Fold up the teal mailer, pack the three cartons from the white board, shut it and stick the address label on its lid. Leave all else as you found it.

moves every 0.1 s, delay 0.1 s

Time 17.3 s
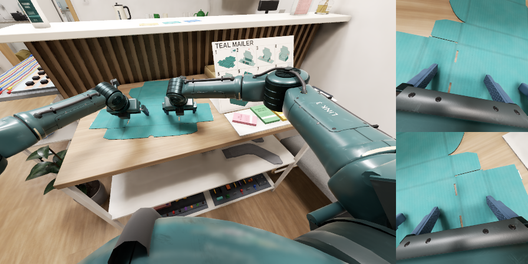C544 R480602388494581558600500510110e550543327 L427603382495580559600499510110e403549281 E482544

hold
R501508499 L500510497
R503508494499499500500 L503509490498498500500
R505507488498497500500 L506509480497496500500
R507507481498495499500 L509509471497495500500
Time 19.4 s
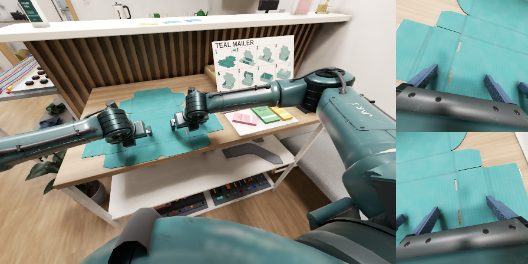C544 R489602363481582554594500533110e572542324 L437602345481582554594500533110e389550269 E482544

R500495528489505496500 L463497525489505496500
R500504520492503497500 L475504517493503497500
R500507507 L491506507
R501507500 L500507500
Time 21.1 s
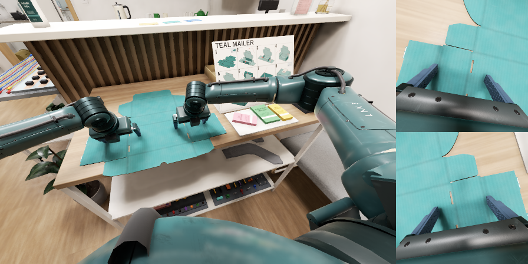C544 R492602364487588545596500529110e572542324 L428603344487588545596500529110e384549264 E482544

R510507468498499500500 L511507465
R510507471 L510507468497500499500
R508507476498499499500 L509507472
R506507482 L506508480498499500500
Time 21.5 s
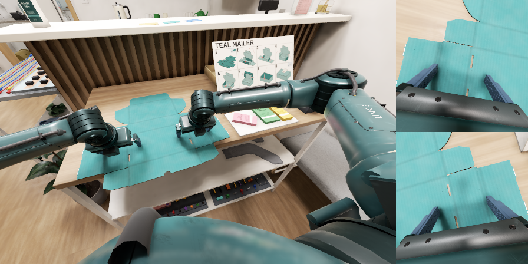C544 R496602352486589544595500530110e577543322 L432603331486588545595500530110e381550260 E482544

R504507489 L503508489
hold
L501508496
hold
R502506494 L501507496498501499500
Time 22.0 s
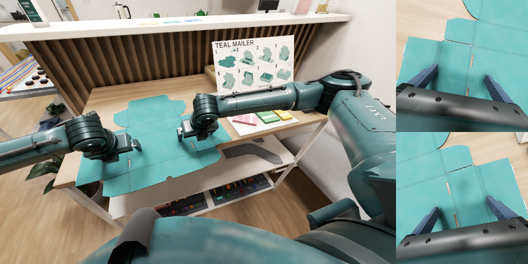C544 R497602347486588545595500530110e579543322 L433603327486588545595500531110e380550259 E482544

R503506489498502500500 L501507494498503499500
R505506485498504500500 L502506493498504500500
R505506483498505500500 L502506493498504500500
R503506487 L501506495498504500500
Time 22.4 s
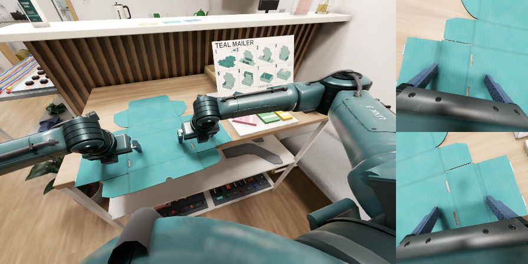C544 R498602344487589545596500527110e579543321 L434603325487588545596500528110e379550258 E482544

R501506492498501500500
hold
hold
hold
R501506494498501500500 L501506498498502500500
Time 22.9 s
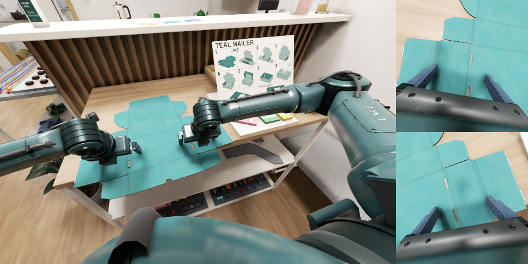C544 R499602342489588545597500524110e579543321 L434603325488588545597500525110e379550257 E482544

R502506491498502500500 L500506498498503500500
R502506490498503500500 L500506498498504500500
R502506491498503500500 L500506499499504500500
R501506493 L500506499499503500500
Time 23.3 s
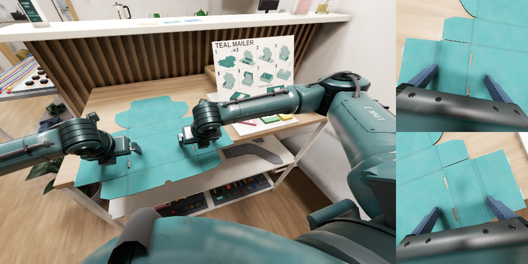C544 R499602339490588546598500521110e579544322 L434603325490589545598500522110e378550256 E482544

R500506496498501500500
hold
hold
R499495497499501500460 L497489503500501496460
R497486495500500500500 L494475508501501492460
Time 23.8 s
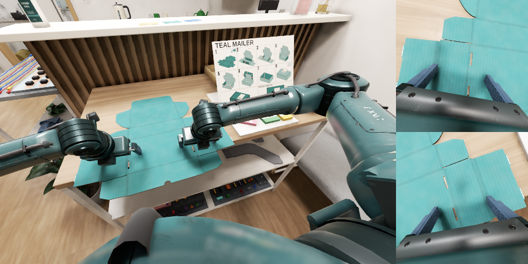C544 R500602338491589545598500520110e578544322 L434603324490589545598500521110e378550256 E482544

R491484492504499501500 L491476515503500488460
R486492488507499502500 L490491518503500484460
R482499487508499503500 L487499520504500482460
R482501486508498503500 L487499520505499482460
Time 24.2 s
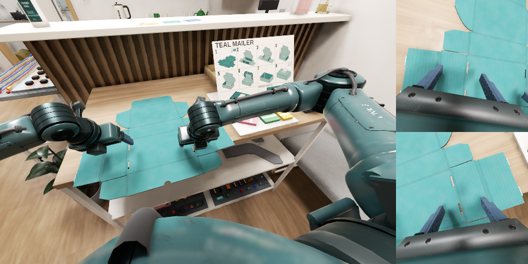C544 R496597335489586550598500521080e575543323 L431595330506588548596483520082e375548250 E482544

R483501485509498502500e478503506 L488498520505499483460
R483501486509498502500e474502505 L488498520504499483460
R483501486508499502500 L487499520504499483460
R483501486508499503500 L486499520505499482460
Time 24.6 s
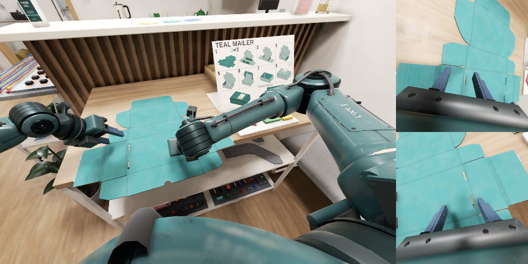C544 R489598329485579560597501524070e565544325 L426594338527580553588457520046e372551244 E482544

R483502485509498503500 L487498520505499482463
R482501485509498502500 L486498520505499482500
R483500486508498502500 L487497520505499483500
R483501486508498502500 L486498520504499483500
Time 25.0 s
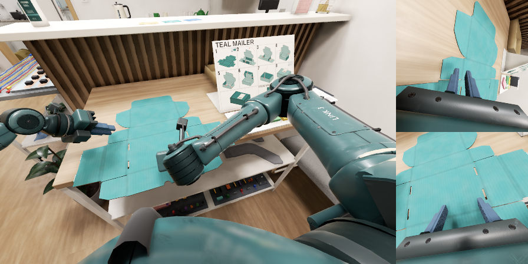C544 R481598323480570569596501526070e553547326 L420593347546567558573434517010e373557243 E482544

R483501485509498502500e468505497 L487497520504499483500e508515508
R483501485509498502500 L487497519504499483500e510516510
R484502487508499502500 L486497519505499482500e513518512
R486504489507499502500 L486498520505499482500
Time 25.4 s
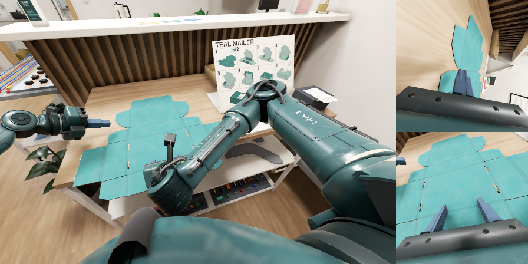C544 R474598316476560577596500529070e540550325 L414592356561549562554417514000e376563246 E482544

R492506493 L486497520504499482500
R497508497 L487497518504499484500
R500509500 L492498511503499490500
R500511500 L497500504
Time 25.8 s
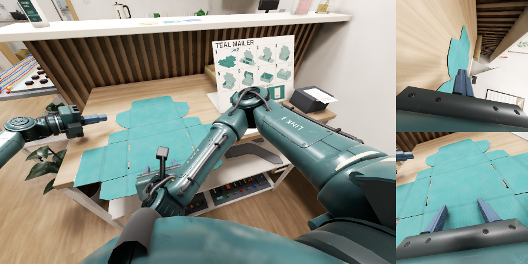C544 R470601313475554580595500530070e533553323 L408591364570528566530405508000e384570254 E482544

R500512501
R500512501 L503501501500500500500
R500507501 L520501507501504495500
L539500513501507491500
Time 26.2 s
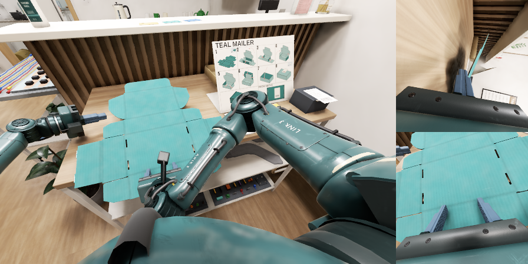C544 R470605314475554580595500530070e533556322 L408591365571524566526404507000e385571255 E482544

R500501501 L548500516501509489500
R500499501 L545499515502509489500
R499487504501500501500 L528500509501505493500
R497474511503500501500e503480505 L510500503
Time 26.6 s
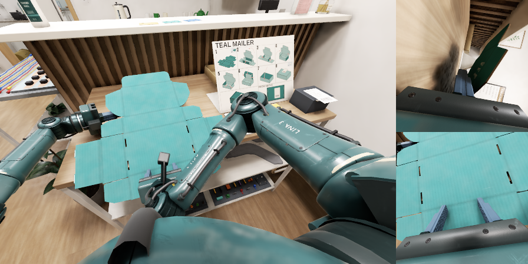C544 R470605314475555580595500530070e533556322 L425591370581512557512401503000e397574266 E482544

R491471526506500502500 L500499500500500500500
R486477540508500503500
R487491539508500503500
R491506527506499502500e503497501
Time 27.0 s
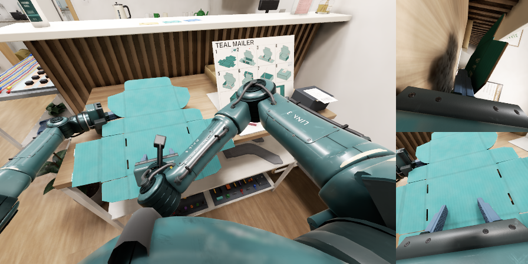C544 R467595324473548584595500530070e536548324 L428590371582510556510401502000e399574268 E482544

R496515513
R499517504501500501500
R500518500
R500519499
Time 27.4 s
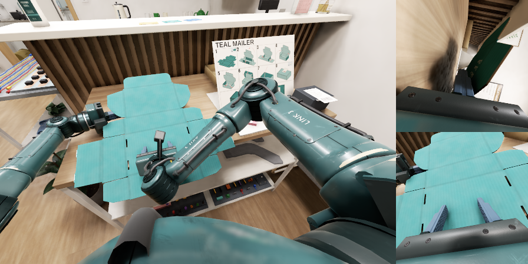C544 R464598331472542587595501530070e536549324 L428590371582510556510401502000e399574268 E482544

R500517500
R501515500 L500500501
hold
hold
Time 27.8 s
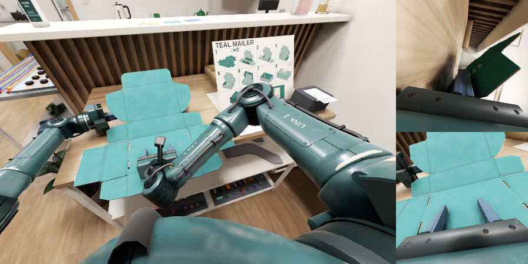C544 R464601332472539588595500530070e535551324 L428590371582510556510401502000e399574268 E482544

L506484489500501497500e484502483
L513468474500502495500e470505468
L516466462500507496500e471503466
L516472457500512498500e477499473
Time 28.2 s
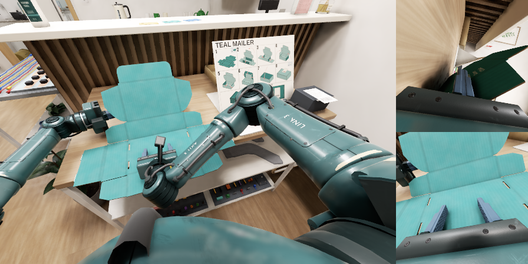C544 R464601332472539588595500530070e535551324 L430584366583507555507400502000e393575261 E482544

L516482454499514499500e481498475
L517493450499514499500e483500473
L516505451499510500500
L514515454499506500500
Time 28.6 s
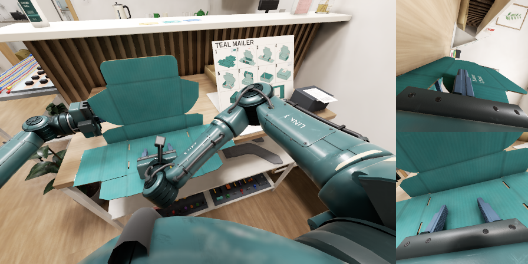C544 R464601332472539588595500530070e535551324 L437575346592505539505400501000e384575250 E482544

L513525458
L511530465
L507523479
hold
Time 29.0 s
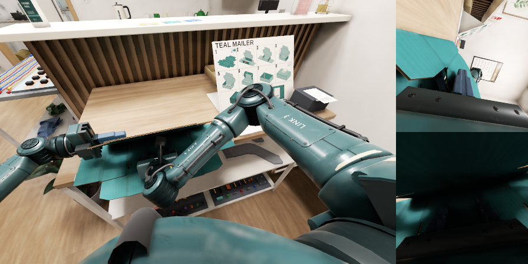C544 R464601332472539588595500530070e535551324 L442584328594506535505400502000e379580235 E482544

hold
L501503500
L496490516
L490476534
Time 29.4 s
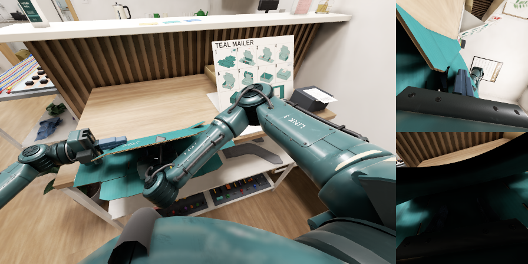C544 R464601332472539588595500530070e535551324 L443585327593505536505400501000e379580233 E482544

L486474546500498500500e508486539
L485482547500496500500e510487537
L487493541500494500500e511492528
L489500535501492500500
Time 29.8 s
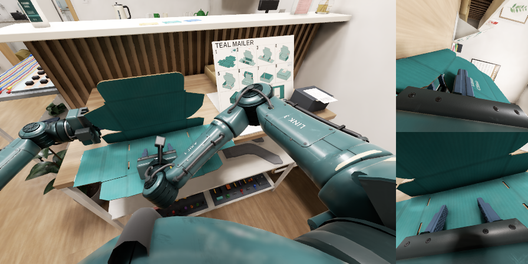C544 R464601332472539588595500530070e535551324 L438576343593505537505400502000e383576248 E482544

L490505531501491501500
L490508529500492501500
L489511526500493502500
L486516521499496504500
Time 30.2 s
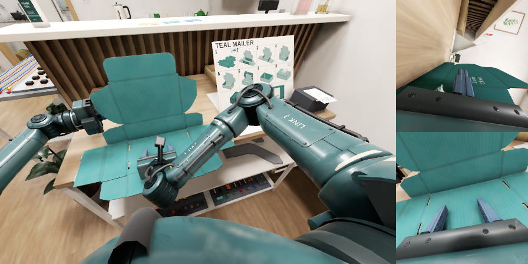C544 R464601332472539588595500530070e535551324 L434577356588505547505400502000e387575256 E482544

L480521512497501509500
L475524503494505513500
L476525494493506516500
L480527486493505517500
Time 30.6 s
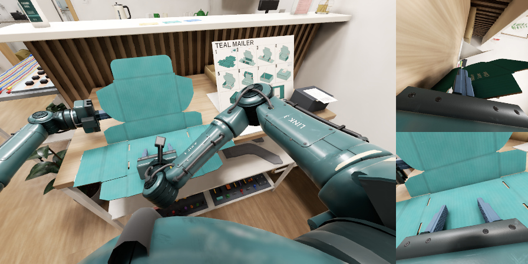C544 R464601332472539588595500530070e535551324 L426585361587518546517402505000e391571263 E482544

L482528482493504518500
L484525483493503517500
L490517490495502511500e492492495
L496507497
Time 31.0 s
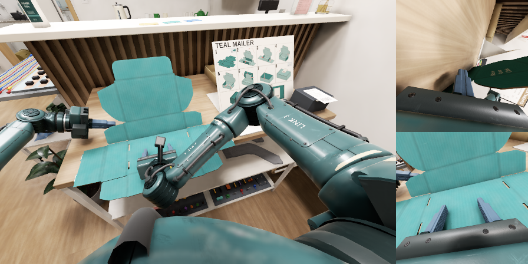C544 R464601332472539588595500530070e535551324 L418596355582544537542410513000e387567261 E482544

hold
hold
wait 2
L501501502
L501502502
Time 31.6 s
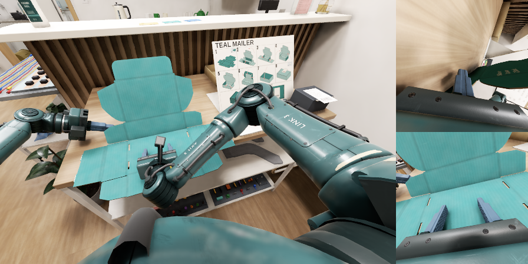C544 R464601332472539588595500530070e535551324 L417597354581547536545412514000e386565260 E482544

hold
hold
hold
L506498487497503503500
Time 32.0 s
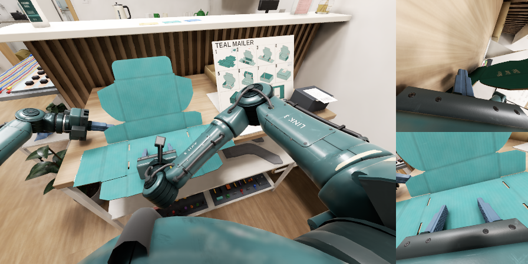C544 R464601332472539588595500530070e535551324 L418597354581547536545412514000e386565261 E482544

L511496474494506507500
L511496470493505511500
L510498472494502515500
L511501477495499517500
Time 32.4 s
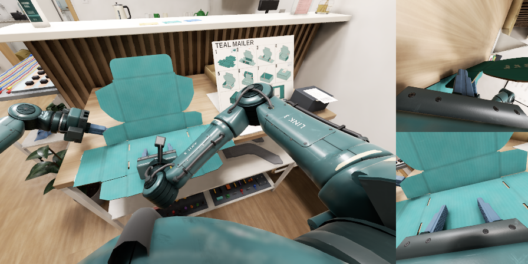C544 R464601332472539588595500530070e535551324 L421595344576559528557419517000e381563255 E482544

L512502481497497518500e487482487
L514503485498497518500e491481493
L516503487498497519500
L519503491497498519500
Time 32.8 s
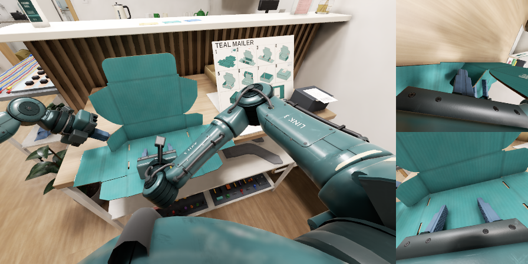C544 R464601332472539588595500530070e535551324 L427596336555578528575439523000e375556249 E482544

L521504495497498518500
L522506499497498518500
L521507502497498519500
L521508507498499519500
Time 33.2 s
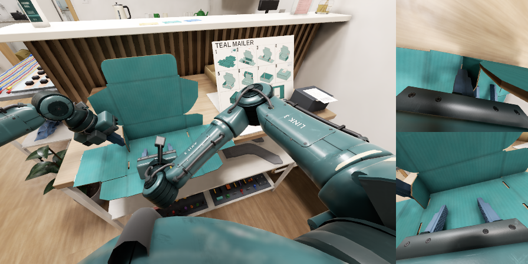C544 R464601332472539588595500530070e535551324 L435598334530592526589463528000e377550255 E482544

L521509513499499519500
L518508522502499516500
L513506527504499512500
L507504519503499507500
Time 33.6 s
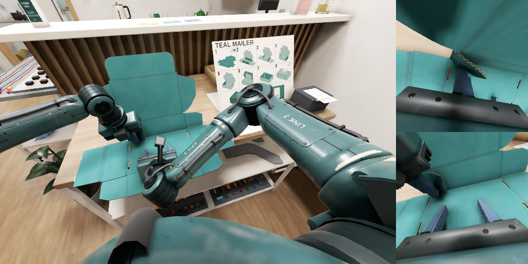C544 R464601332472539588595500530070e535551324 L443601340505596528595487530000e388547269 E482544

L502502505
L494501488501500497500e487500488
L486501476500501493500e474501474
L477501475501500494500e471500469
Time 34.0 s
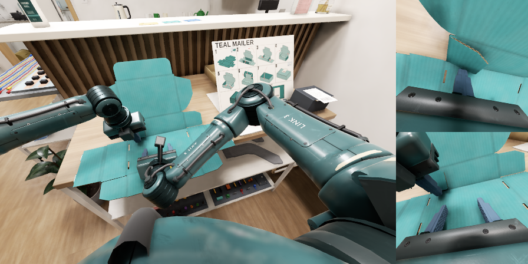C544 R464601332472539588595500530070e535551324 L443602340503595530595487530000e390547271 E482544

R502509499496500499500 L472500481502500497500
R504500501492500498500e508492503 L472499492502500499500
R505491503487500496500 L473496500502500500500
R505490506484500495500 L479492496502499501500
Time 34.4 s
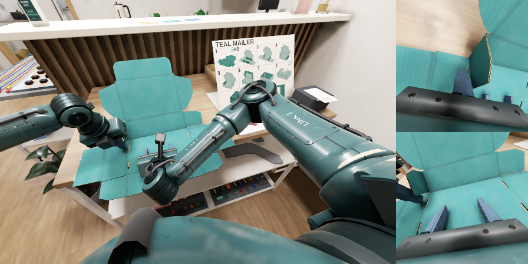C544 R465600332473546585595500530070e537550324 L432601333508594533594482529000e380546258 E482544

R507497506483500495500 L486486487
R507501506482500495500 L494484480501500501500
R507503506482500494500e516490502 L501485476500500501500
R507502506482500494500 L508489474500500502500
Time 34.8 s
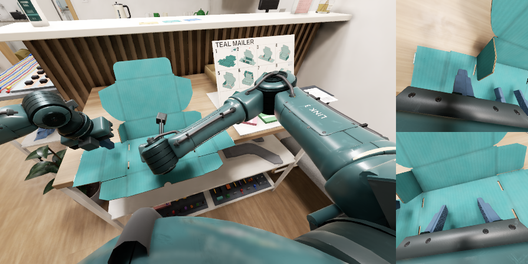C544 R468598334477567570595500530070e545545326 L427595327506594535594483529000e375544251 E482544

R508502506482500494500 L514492474500500503500
R508502506482500494500 L517495474500500504500
R507502506482501495500 L517496475500500504500
R507501505482501495500 L518497476500500503500
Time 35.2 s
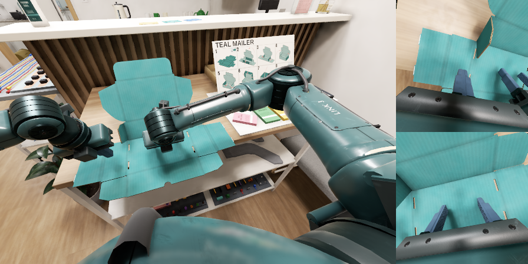C544 R471599337484585550595500530070e551542326 L432592316501594535595487529000e373542248 E482544

R508501505482500494500 L520497477500500503500
R508501505483500494500e501496500 L523499478500500503500e508496514
R508501505483500494500 L524502481499500503500e511495519
R507501505483500494500 L525504484500500503500
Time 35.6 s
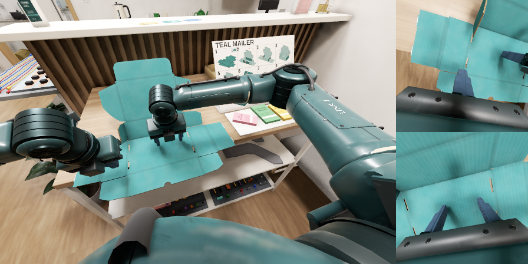C544 R474600339492596526596500529070e553541326 L441591306497593536595492530000e375541252 E482544

R506502504483500495500 L527505486500500503500
R504506502489500497500 L528506487
R502511501 L528506487500500502500
R501514500 L528506486500500503500
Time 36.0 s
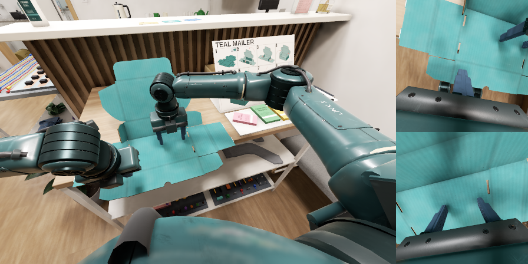C544 R476601340498600507596500529070e552542326 L452593300493593536595495530000e382541262 E482544

R500513500 L526505487500500503500
R500511500 L516503492
L505502498
hold
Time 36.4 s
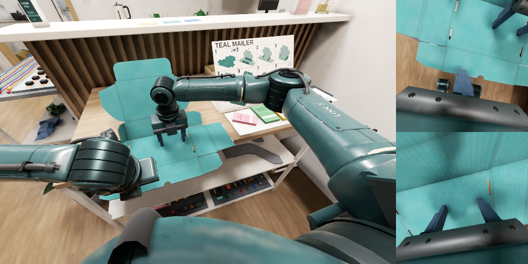C544 R476603341498600507596500530070e551544327 L461594296490593536595499530000e391543272 E482544

hold
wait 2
L499500502
hold
hold
